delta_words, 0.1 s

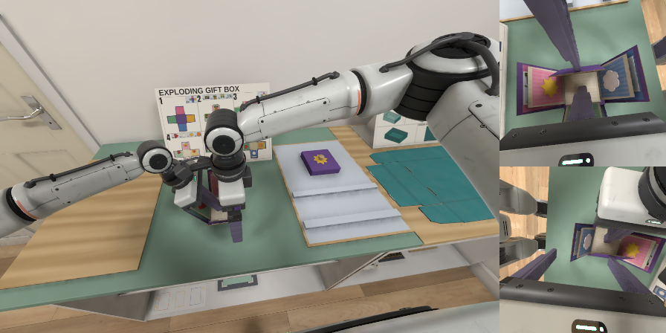R -41 422 244, 0 100 1, -16 0 99, 128. L -100 488 306, 42 90 8, 17 1 -99, 0. Base. Head -10 45. Camera 506, 0 71 71, 100 0 0

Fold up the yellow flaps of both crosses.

R left 17 down 8 near 2 tipaway 0 L down 5 tipaway 0 open 1 B500500500
